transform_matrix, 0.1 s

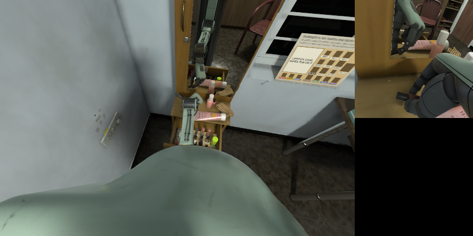R 711 83 179, 20 30 -93, 85 -52 1, 2, tips 20 41 148, 22 71 150, 8 54 76, -13 51 68. Base. Camera 95 16 1005, 50 13 -86, 25 -97 0
matrix: 0.484 0.853 0.198 0.711 0.797 -0.522 0.303 0.083 0.362 0.011 -0.932 0.179; gripper: 0.002; thumb: 0.020 0.041 0.148; index: 0.022 0.071 0.150; middle: 0.008 0.054 0.076; ring: -0.013 0.051 0.068
base: 0.000 0.000 0.000

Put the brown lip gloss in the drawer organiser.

matrix: 0.275 0.954 0.123 0.697 0.886 -0.301 0.352 0.099 0.373 0.012 -0.928 0.178; gripper: 0.000; thumb: 0.021 0.053 0.144; index: 0.023 0.060 0.146; ring: -0.013 0.051 0.067
base: 0.000 0.000 0.001
